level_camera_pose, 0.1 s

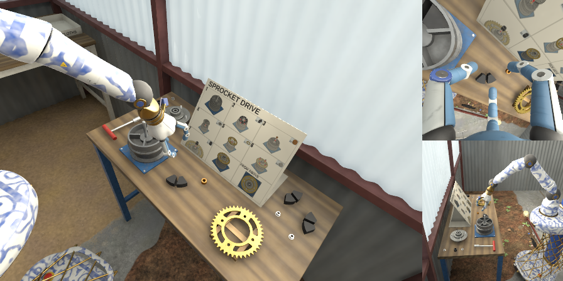R -84 606 563, 31 93 21, 81 -14 -57, 62, tips 0 -39 146, 34 19 146, -33 20 146. Base. Camera 756, 5 72 69, 100 -7 0
R479651391531593521581486443062t500500500i500500500m500500500 B500500500

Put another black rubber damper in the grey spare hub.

R481656381517598510578493438062
